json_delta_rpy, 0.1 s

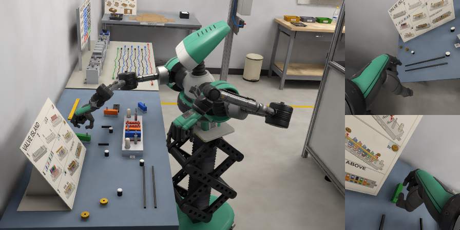R 643 -46 82, 1 0 -100, 82 -57 0, 12, tips 17 27 106, 17 66 108, 6 43 74, -10 40 66, -21 40 59. L 380 425 221, 0 0 -100, -100 -1 0, 59, tips 15 3 125, 15 -97 125, 6 -44 74, -10 -40 66, -21 -39 59. Base. Camera 965 1437 897, -43 -79 -44, -89 44 7

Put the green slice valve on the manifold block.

{"left": {"grip": 0.61}}
